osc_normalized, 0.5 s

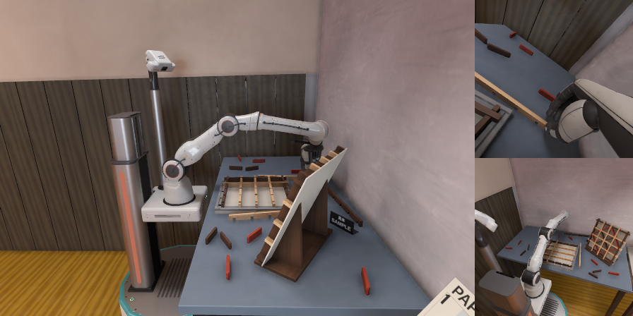R 740 89 60, 0 7 -100, 7 100 7, 12, tips 21 50 177, 33 83 178, 9 83 178, -14 57 93, -30 56 84. Base. Camera 428 -1278 554, -4 96 -29, 100 3 -3

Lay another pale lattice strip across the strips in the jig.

[-0.343, 0.035, 0.002, 0.000, 0.001, -0.043, 0.81, 0.000, 0.000, 0.000, 0.000, 0.000, 0.000, 0.000, 0.000, 0.000, 0.000, 0.000, 0.000, 0.000, 0.000, 0.000, 0.000, 0.000, 0.000]
